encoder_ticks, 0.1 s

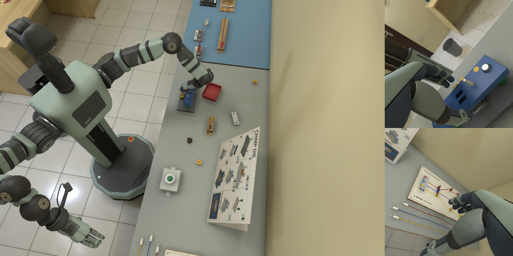R joints 164 57 43 105 71 -14 -47, 479 -342 387, 0 0 -100, 100 0 0, 81, tips 13 -10 103, 18 89 104, 3 90 105, -11 90 102. L joints 119 44 7 81 66 -57 124, 320 464 86, -2 0 -100, 93 38 -2, 53, tips 13 -4 105, 20 -70 106, 6 -70 106, -8 -35 49. Torso joints 754. Base. Camera 800 -204 1241, -26 37 -89, 83 55 -1
3909,2696,2541,3243,2854,1883,1509,81,13,-10,103,18,89,104,3,90,105,-11,90,102,3406,2546,2127,2969,2798,1397,3463,53,13,-4,105,20,-70,106,6,-70,106,-8,-35,49,754,0,0,2048

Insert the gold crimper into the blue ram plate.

3908,2696,2541,3241,2853,1883,1507,81,13,-10,103,18,89,104,3,90,105,-11,90,102,3438,2457,2091,3004,2803,1409,3355,56,13,-5,105,20,-73,105,6,-73,105,-8,-34,54,754,0,0,2048
